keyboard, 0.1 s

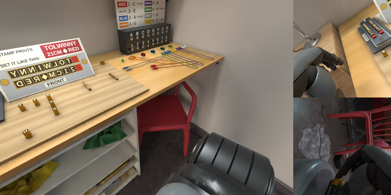R 246 919 -73, -31 75 -59, 81 -11 -57, 0, tips 16 34 123, 24 58 124, 6 45 63, -14 42 56. L -535 192 79, 0 100 0, 78 0 -63, 96, tips 17 13 122, 29 -106 123, 6 -107 125, -18 -107 121. Base. Head -51 38. Camera 1224, 0 61 79, 100 0 0

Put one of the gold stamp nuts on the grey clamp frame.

R> d9 r11 w9 i2 e1 x1
